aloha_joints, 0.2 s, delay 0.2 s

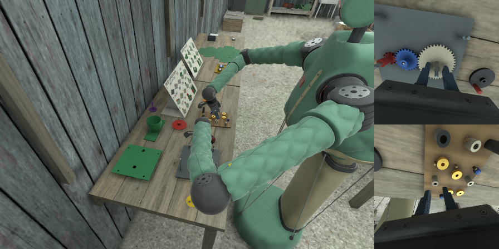R joints 57 50 -85 118 76 -99 41, 533 -223 74, -33 -17 -93, 47 -88 0, 30. L joints 72 42 -104 118 64 -74 80, 585 109 52, 0 0 -100, -4 -100 0, 30. Torso joints 810. Base. Camera 484 891 944, 17 -73 -66, -97 -24 2
[1.255, 0.729, -1.820, 2.062, 1.121, -1.292, 1.393, 0.27, 0.991, 0.877, -1.476, 2.065, 1.321, -1.723, 0.722, 0.27, 0.810, 0.000, 0.000, 0.000]

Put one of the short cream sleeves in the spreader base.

[1.320, 0.765, -1.782, 2.112, 1.199, -1.341, 1.384, 0.27, 0.982, 0.873, -1.481, 2.053, 1.307, -1.712, 0.715, 0.27, 0.811, 0.000, 0.000, 0.000]
